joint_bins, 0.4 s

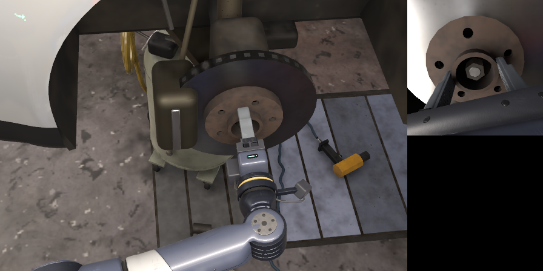R joints -12 26 57 88 78 0, 520 324 1500, 0 100 0, 12 0 -99, 65. Torso joints 595. Camera 358 -325 2355, 8 59 -80, 99 -11 2

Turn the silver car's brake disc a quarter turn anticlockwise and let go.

127 128 128 128 127 104 128 128
